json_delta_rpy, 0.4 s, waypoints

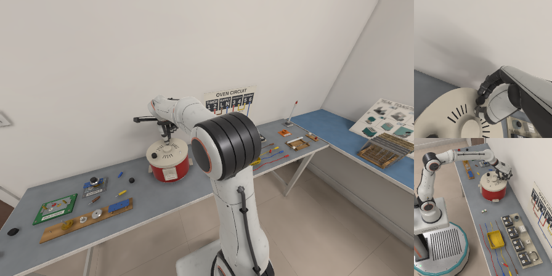R 710 96 175, -2 1 -100, 98 -18 -2, 32, tips 21 39 177, 34 93 178, 9 93 178, -14 57 94, -31 56 85. Camera 21 124 682, 73 -30 -61, -38 -92 0

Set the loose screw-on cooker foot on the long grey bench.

{"arm": {"position": {"x": 1.2, "y": 0.9, "z": 1.4}, "rotation": {"roll": -1.2, "pitch": -0.6, "yaw": -31.7}, "thumb": {"thumb_x": -0.1, "thumb_y": 0.1, "thumb_z": 0.0}, "index": {"index_x": 0.0, "index_y": -0.1, "index_z": 0.0}, "middle": {"middle_x": -0.5, "middle_y": 0.4, "middle_z": 0.1}, "ring": {"ring_x": 0.0, "ring_y": 0.0, "ring_z": 0.2}, "little": {"little_x": 0.5, "little_y": 0.1, "little_z": -1.3}}}
